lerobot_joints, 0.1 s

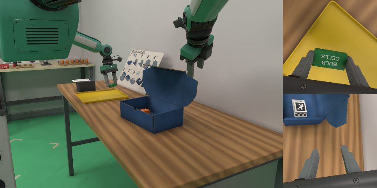R joints 107 74 -123 129 73 -37 -38, 511 -262 271, 43 43 -79, 87 4 49, 44. L joints 61 68 -85 82 92 -60 -57, 569 501 80, 7 -18 -98, -93 -37 0, 61. Torso joints 756. Base. Camera -100 -846 392, 54 81 -25, 83 -55 0
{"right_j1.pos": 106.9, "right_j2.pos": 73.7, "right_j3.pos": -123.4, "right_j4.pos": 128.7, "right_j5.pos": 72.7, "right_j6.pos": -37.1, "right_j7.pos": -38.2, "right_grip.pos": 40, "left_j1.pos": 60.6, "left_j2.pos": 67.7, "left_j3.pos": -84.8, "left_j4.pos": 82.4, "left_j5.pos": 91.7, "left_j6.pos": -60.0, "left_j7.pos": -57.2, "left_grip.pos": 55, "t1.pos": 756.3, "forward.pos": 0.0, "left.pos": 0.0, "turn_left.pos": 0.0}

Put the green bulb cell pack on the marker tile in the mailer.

{"right_j1.pos": 106.9, "right_j2.pos": 73.7, "right_j3.pos": -123.4, "right_j4.pos": 128.7, "right_j5.pos": 72.7, "right_j6.pos": -37.1, "right_j7.pos": -38.2, "right_grip.pos": 40, "left_j1.pos": 60.2, "left_j2.pos": 68.9, "left_j3.pos": -85.0, "left_j4.pos": 91.8, "left_j5.pos": 85.7, "left_j6.pos": -57.9, "left_j7.pos": -37.9, "left_grip.pos": 46, "t1.pos": 756.3, "forward.pos": -0.1, "left.pos": 0.0, "turn_left.pos": 0.0}
